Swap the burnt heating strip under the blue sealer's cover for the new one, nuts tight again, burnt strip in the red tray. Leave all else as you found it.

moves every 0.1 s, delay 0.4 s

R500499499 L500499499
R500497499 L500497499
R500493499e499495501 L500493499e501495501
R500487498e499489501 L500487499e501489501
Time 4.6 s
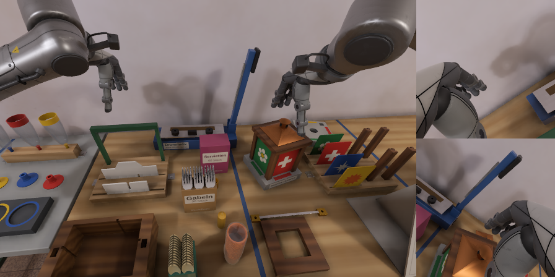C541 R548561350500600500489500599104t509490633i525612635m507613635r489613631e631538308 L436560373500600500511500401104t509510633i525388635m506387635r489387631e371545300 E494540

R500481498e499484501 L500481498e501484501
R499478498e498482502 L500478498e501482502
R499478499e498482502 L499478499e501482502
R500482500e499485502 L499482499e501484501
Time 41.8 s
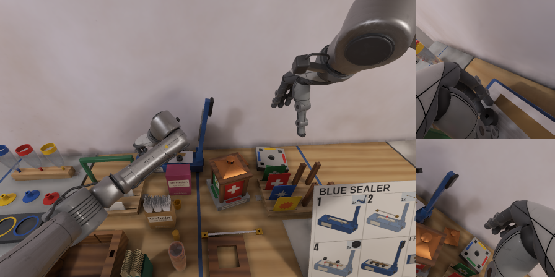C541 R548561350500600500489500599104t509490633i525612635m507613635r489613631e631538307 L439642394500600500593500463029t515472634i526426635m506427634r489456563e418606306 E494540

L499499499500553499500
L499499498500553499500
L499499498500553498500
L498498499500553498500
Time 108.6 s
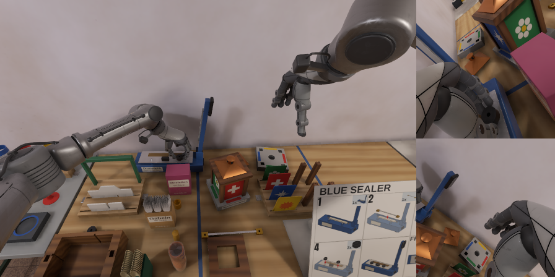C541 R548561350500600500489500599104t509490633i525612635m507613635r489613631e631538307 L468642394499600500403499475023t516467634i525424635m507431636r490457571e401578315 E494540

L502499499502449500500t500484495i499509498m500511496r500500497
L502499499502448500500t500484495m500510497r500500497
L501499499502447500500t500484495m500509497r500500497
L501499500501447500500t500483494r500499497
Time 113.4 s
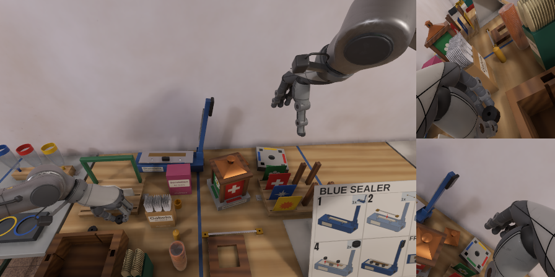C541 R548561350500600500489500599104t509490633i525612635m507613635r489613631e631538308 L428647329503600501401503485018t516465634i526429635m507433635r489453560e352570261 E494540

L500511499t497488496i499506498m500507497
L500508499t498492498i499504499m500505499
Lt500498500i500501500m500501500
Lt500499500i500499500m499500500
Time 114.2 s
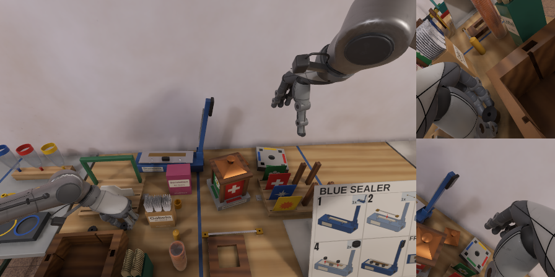C541 R548561350500600500489500599104t509490633i525612635m507613635r489613631e631538308 L428659329500600500400500499020t516467634i526429635m507432636r489453560e355577266 E494540

Lt499508500i500493500m500491500r500502504
Lm500493500r501503507
Li500498500r501503507
Lr500501506
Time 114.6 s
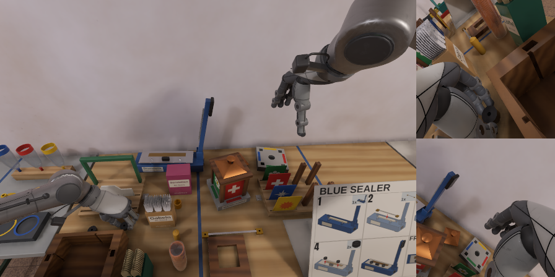C541 R548561350500600500489500599104t509490633i525612635m507613635r489613631e631538308 L428659329500600500400500499024t516468633i526426635m507430635r489453560e355577266 E494540

Lt500501500i499502500r500500504
Lt500501500r500500503
Lt500500501
hold
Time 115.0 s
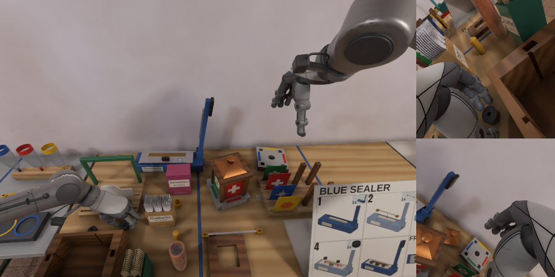C541 R548561350500600500489500599104t509490633i525612635m507613635r489613631e631538308 L428659329500600500400500499037t514475633i526421635m507423635r489457568e355577266 E494540

hold
hold
L501499499
L502499499
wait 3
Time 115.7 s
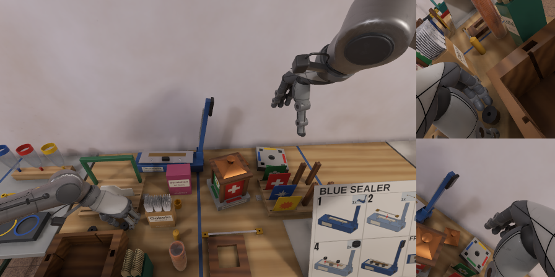C541 R548561350500600500489500599104t509490633i525612635m507613635r489613631e631538308 L428659329500600500400500499036t514475634i525423635m507423635r489457571e355577266 E494540

hold
Rr499486501
Rr499458493
Ri501500500r500436464
Rr501451446
Rr502477455
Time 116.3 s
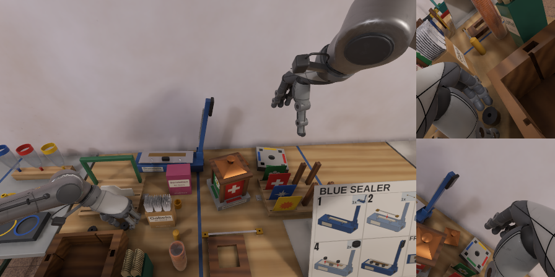C541 R548561350500600500489500599104t509490633i525612635m507613635r489612631e631538308 L428658329500600500400500499036t514475634i525423635m507423635r489457571e355577266 E494540

hold
Rr501499493
Rt500503501i500499500m500499500r500501495
R494505502t501506501i500495501m500496500 L500492499
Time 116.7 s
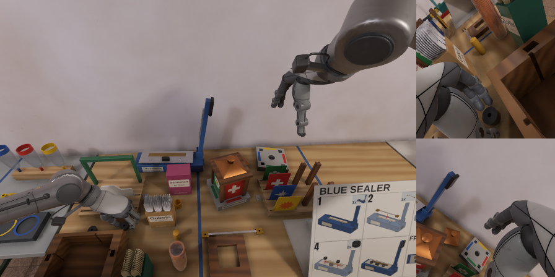C541 R548561350500600500489500599104t509490633i526612635m507613635r488544586e631538308 L428658329500600500400500499036t514475634i525423635m507423635r489457571e355577266 E494540

R484513506t501509500i500492500m500493500 L500482499
R474520511500501500500t502510500i500491500m500490500 L495475501
R468525514t502509500i500491500m500490500 L489473504500501500500
R464528516t502510500i500491500m500489500 L484474505500502500500
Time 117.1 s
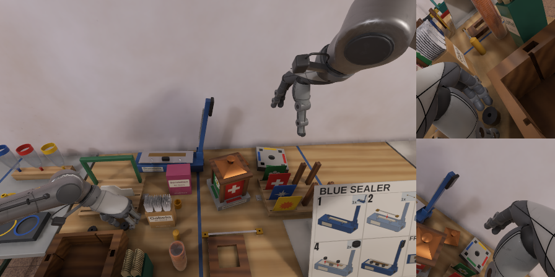C541 R547562351500600500489500599101t509493634i526610635m507611635r489544572e630539309 L428657329500600500400500499036t514475634i525423635m507423635r489457571e355577266 E494540

R463530517501501500500t502510500i500490500m500489500 L482478505499502500500
R462531516t502511500i500489500m500489500 L482481505499502500500
R462531516501501500500t502510500i500489500m500490500 L485485504500502500500
R462531517501501501500t502510500i500489500m500490500 L491490503
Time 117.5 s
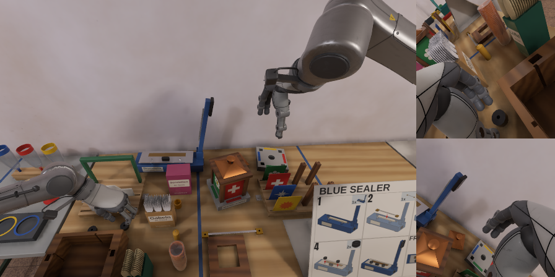C541 R536571356500600499490501600079t511504634i526599636m506600635r489544571e620545320 L425648330500600501400500500036t514475634i525423635m507423635r489457571e353570265 E494540

R462530517501501501500t501509500i500490500m500489500
R463531517501501501500t501508500i500495500m500495500e462522516 L500498500
R463531517501501500500t500502500i500495500m500495500e463523514
R463531517501501500500t500502500m500496500
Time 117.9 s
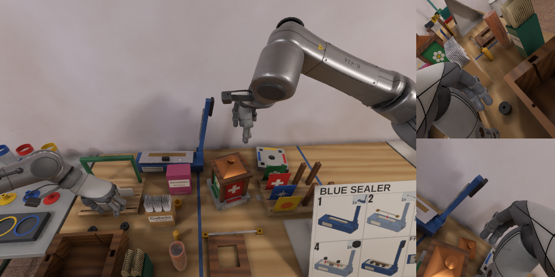C541 R520584363501600499492501600052t513517634i526585636m506586635r489544571e605553330 L418641333500600500400500502036t514475634i525423635m507423635r489457571e352566264 E494540

R462530517501501501500t500506499i500495499m500495499r500500499
R463530517501501501500t500499500i500499500m500499500r500499500
R463531518501502501500t500499500i500501500r500500501
R463531518t500499500r500500501
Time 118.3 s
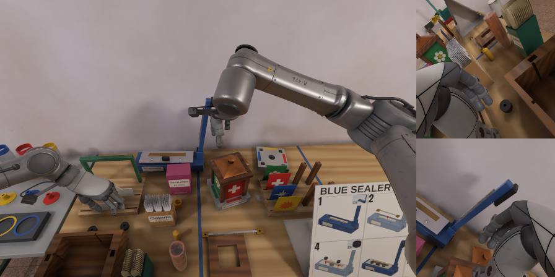C541 R503598371501600499493501600035t514525634i526576636m506577635r489544571e589561336 L418640333500600500400500502036t514475634i525423635m507423635r489457571e352565264 E494540

R463530518e459518502
R463530517501501501500e458518500
R463531517e457516498
R465529517502501501500e458515496
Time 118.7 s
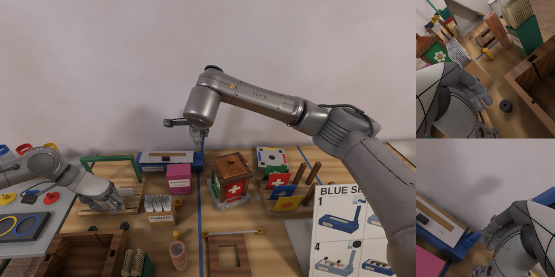C541 R487611379501600499495501600033t515526634i526575635m506575635r489543572e572567339 L418640333500600500400500502036t514475634i525423635m507423635r489457571e352565264 E494540

R467527516
R471524514501501501500
R475520512e465498496
R481516509e471491498
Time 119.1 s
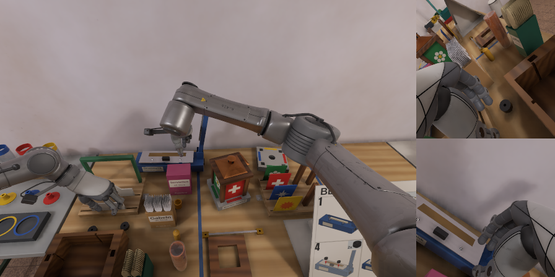C541 R470625386501600499497501600032t515527634i526575635m506575635r489543572e555574338 L418640333500600500400500502036t514475634i525423635m507423635r489457571e352565264 E494540

R486512507e475488499
R492506505501501501500
hold
hold
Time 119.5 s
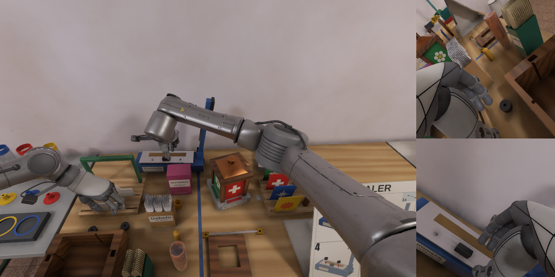C541 R458635392501600499497501600032t515527634i526575635m506575635r489543572e540574336 L418640333500600500400500502036t514475634i525423635m507423635r489457571e352565264 E494540

R502499499
hold
hold
hold
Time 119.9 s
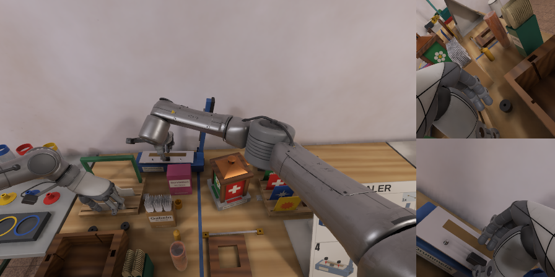C541 R455638394500600500498500600032t515527634i526575635m506575635r489543572e537572336 L418640333500600500400500502036t514475634i525423635m507423635r489457571e352565264 E494540

R502498498
R503497498
hold
hold
hold
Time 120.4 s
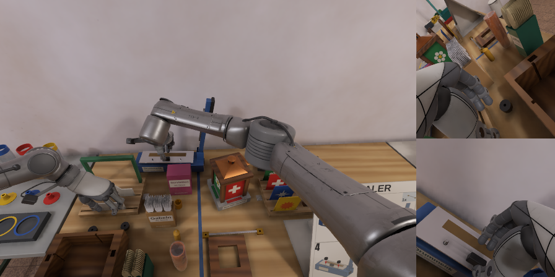C541 R455638394500600500498500600032t515527634i526575635m506575635r489543572e537572336 L418640333500600500400500502036t514475634i525423635m507423635r489457571e352565264 E494540

R501506499t500501501i500498500m500498500e494499499
R502513499t500503501i500495500m500496500e493498499
R502514499t500501500i500498500m500499500
R502510499t500506499i500497499m500497499r500500499
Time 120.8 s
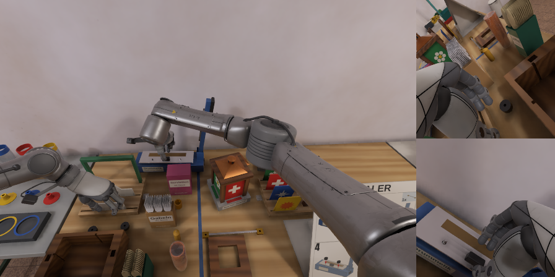C541 R455638394500600500498500600032t515527634i526575635m506575635r489543572e537572336 L418640333500600500400500502036t514475634i525423635m507423635r489457571e352565264 E494540

R502505499t500502500i500499500m500499500
Rt500504499i500498499m500498499
Rt501509498i499495499m500496499r500500497
Rt500501500i500499500m500498500r500500501
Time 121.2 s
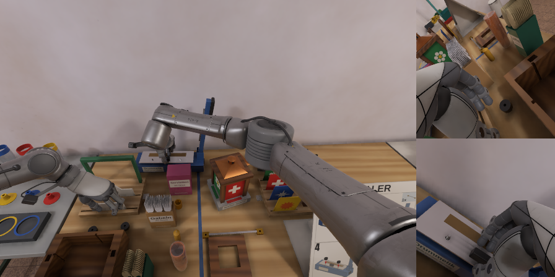C541 R455643394500600500498500600026t515529634i526571635m506572635r489543572e536572336 L418641333500600500400500502036t514475634i525423635m507423635r489457571e352565264 E494540

Rt500501501i500499501m500497501r500500501
Ri500498501m500497501
Rt500502500m500496500
Rt501504500i500495500m500495500
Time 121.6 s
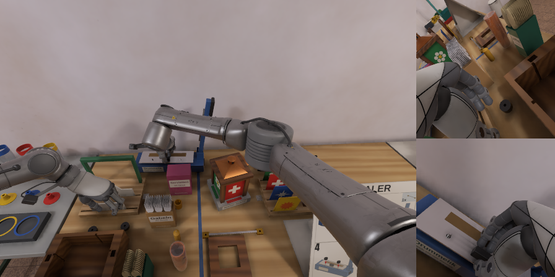C541 R455644394500600500498500600015t516536633i525568634m506569634r489543570e536573336 L418641333500600500400500502036t514475634i525423635m507423635r489457571e352565264 E494540

Ri500495500m500495500
Rt500503500i500495500m500495500
Rt500500499i500499500m500499500
Rt501507498i500498499m500497498r500500499
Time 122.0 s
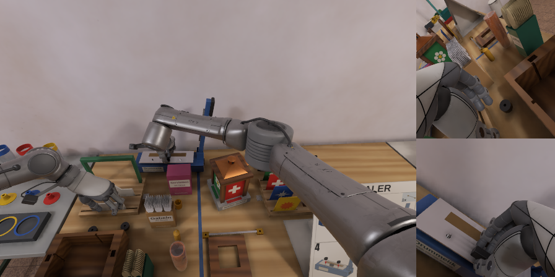C541 R455644394500600500498500600012t516536634i525565635m506564635r489543571e536573336 L418641333500600500400500502036t514475634i525423635m507423635r489457571e352565264 E494540

Rt501514496i499495498m500495497r500500497
Rt502518494i499493497m500493496
Rt501516494r500500497
R501497499t501516494i498492497m499492496r500500497
R501495499t501515495r500500497
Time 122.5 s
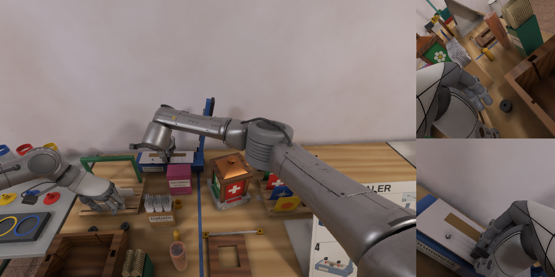C541 R455644394500600500498500600009t516538634i526562635m506562635r489543570e536573336 L418641333500600500400500502036t514475634i525423635m507423635r489457571e352565264 E494540

R501493499t501515495r500500497
R501492499t501515495i499491497r500501497
R501491499t501515495r500501497
R501489499t501515495r500501497
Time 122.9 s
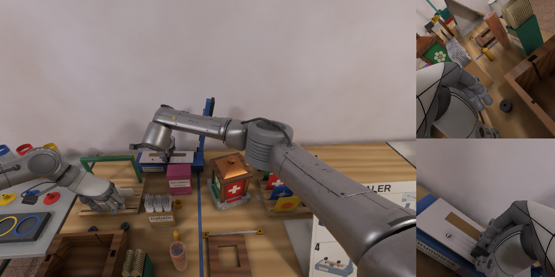C541 R455644394500600500498500600007t517539633i525563635m506562635r489544566e536572336 L418641333500600500400500502036t514475634i525423635m507423635r489457571e352565264 E494540

R501491499t501515495r500501498
Rt501515495r500501499
R501498498t501515495r500502499
Rt501515495
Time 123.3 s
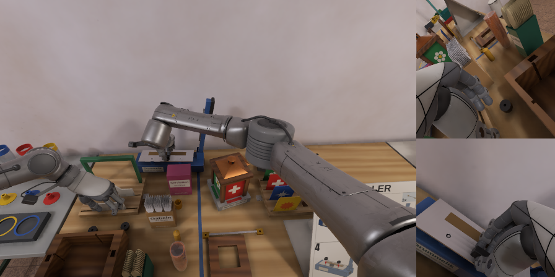C541 R455641394500600500498500600007t517539634i526562635m506562635r489544562e537570337 L418641333500600500400500502036t514475634i525423635m507423635r489457571e352565264 E494540

Rt501515495
Rt501515495 Lt500501500i500498501m500501500
Rt501515495 Lt499508501i499490502m499509496
Rt501515495 Lt496521502i495477502m499523478
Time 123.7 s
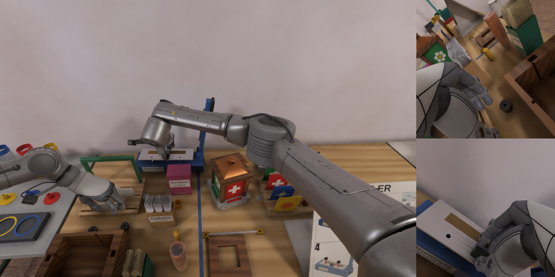C541 R455639393500600500498500600007t517539634i526562635m506562635r489547560e537570337 L418641333500600500400500502036t514475634i525423635m507423635r489457571e352565264 E494540

Rt501515495 Lt495529500i493471499m500528456
Rt501515495 Lt496525497i493477497m500518457
Rt501515495 Li498489497m501505475
Rt501515495 Li498497499m501500489
Rt501515495 Li499498499m500500495
